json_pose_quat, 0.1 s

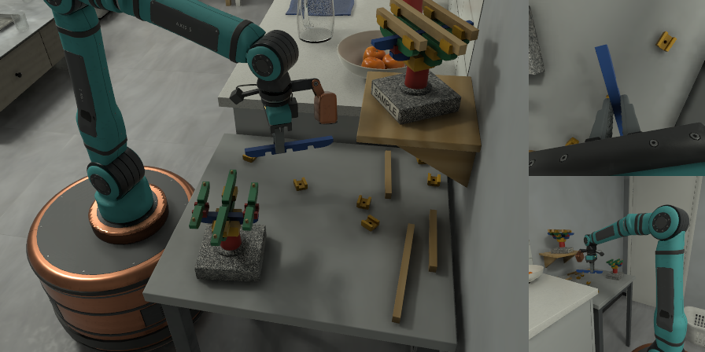R 618 -214 121, 1 0 -100, -28 96 0, 13. Base. Camera 762 -1138 805, -15 76 -64, 99 14 -7
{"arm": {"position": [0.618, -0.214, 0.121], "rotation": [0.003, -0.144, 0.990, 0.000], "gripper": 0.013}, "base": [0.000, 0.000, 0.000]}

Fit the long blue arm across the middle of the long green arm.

{"arm": {"position": [0.591, -0.270, 0.161], "rotation": [-0.001, -0.109, 0.994, -0.001], "gripper": 0.000}}
